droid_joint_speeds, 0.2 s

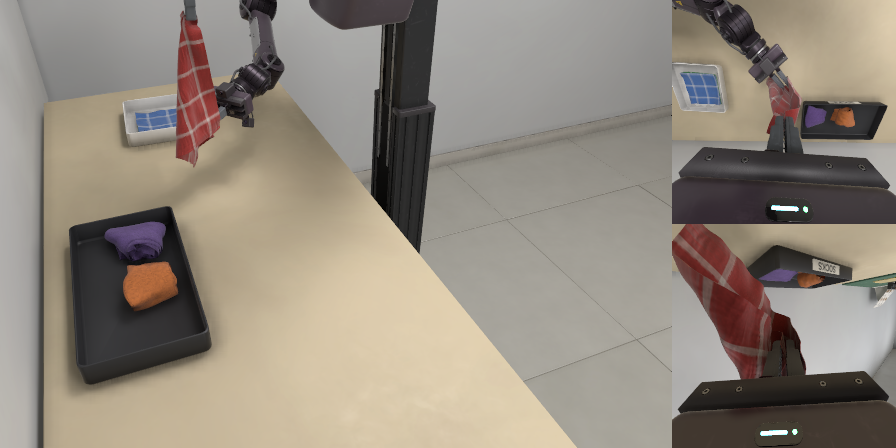R joints 27 30 -88 102 37 -15 32, 462 96 192, 76 63 -14, -64 77 0, 7. L joints 136 24 -114 105 -75 36 163, 455 85 438, 5 0 -100, 7 100 0, 2. Torso joints 847. Base. Camera 632 1336 803, -30 -75 -60, -93 37 0

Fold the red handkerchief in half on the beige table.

[0.00, -0.01, 0.00, -0.01, 0.00, 0.00, 0.01, 0.99, 0.00, 0.00, 0.00, 0.00, 0.00, 0.00, 0.00, 0.97, 0.000, 0.000, 0.000, 0.00]
